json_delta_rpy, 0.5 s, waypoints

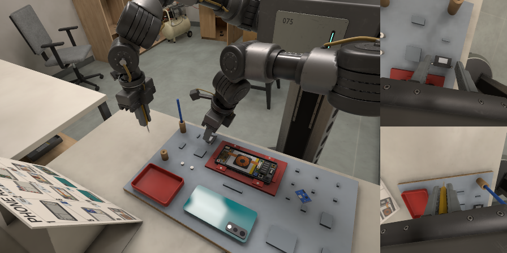R 636 -207 139, 0 0 -100, -94 -35 0, 14. L 480 -82 60, 6 -34 -94, -96 -27 3, 48. Camera 849 308 552, -45 -61 -65, -74 66 -10

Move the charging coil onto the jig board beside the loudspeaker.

{"right": {"position": {"x": 0.0, "y": 0.6, "z": 0.2}, "grip": 0.00}, "left": {"position": {"x": 6.3, "y": 86.1, "z": 13.9}, "rotation": {"roll": -29.7, "pitch": -9.0, "yaw": 2.9}}}
